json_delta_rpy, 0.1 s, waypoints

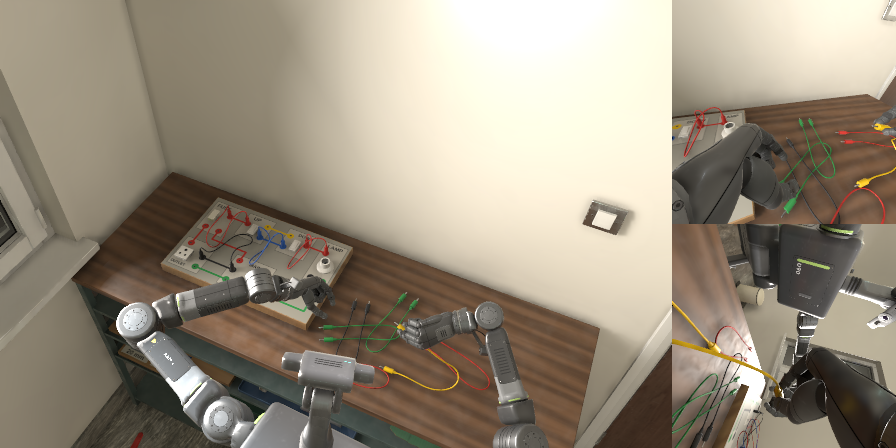R 498 -23 997, 18 87 -46, -97 24 7, 0, tips 13 35 125, 17 57 126, 7 44 63, -10 42 56, -21 41 51. L 483 193 967, 0 -64 -77, -100 -1 0, 18, tips 15 -24 124, 15 -70 125, 6 -43 74, -10 -40 66, -21 -39 60. Base. Camera -387 -254 2364, 61 30 -74, 46 -89 2

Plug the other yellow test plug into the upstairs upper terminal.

{"right": {"position": {"x": 5.5, "y": -0.5, "z": 97.0}, "rotation": {"roll": 9.2, "pitch": -3.8, "yaw": -8.4}, "thumb": {"thumb_x": 3.9, "thumb_y": 15.0, "thumb_z": -5.0}, "index": {"index_x": 1.8, "index_y": -14.1, "index_z": -6.0}, "middle": {"middle_x": 0.0, "middle_y": 0.4, "middle_z": -0.5}, "ring": {"ring_x": -0.2, "ring_y": 1.2, "ring_z": -1.2}, "little": {"little_x": 0.2, "little_y": 0.5, "little_z": -0.5}}, "left": {"position": {"x": 0.7, "y": 0.2, "z": 0.0}, "rotation": {"roll": 0.1, "pitch": 0.1, "yaw": -0.2}, "grip": 0.19, "thumb": {"thumb_x": -0.1, "thumb_y": -0.1, "thumb_z": 0.0}, "index": {"index_x": -0.2, "index_y": 0.6, "index_z": -0.1}, "middle": {"middle_x": -0.2, "middle_y": -0.5, "middle_z": -0.2}, "ring": {"ring_x": -0.1, "ring_y": 0.3, "ring_z": -0.2}, "little": {"little_x": -0.2, "little_y": -0.4, "little_z": -0.2}}, "base": {"forward": 0.1, "left": 0.3, "turn_left": 0.0}}
